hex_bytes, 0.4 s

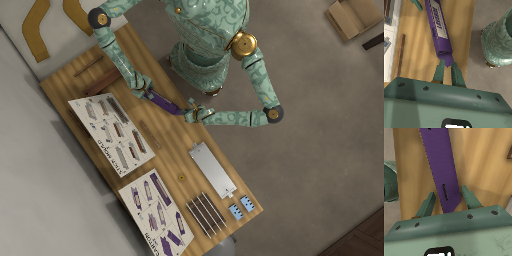R -223 1496 271, 16 98 -11, -54 0 -84, 64. L -25 1468 165, -54 81 22, 79 39 47, 17. Base. Camera 1528, 1 100 5, 100 -1 0

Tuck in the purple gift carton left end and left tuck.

A3C8059147FF5BB8036B28128297E8836861950D83800800800
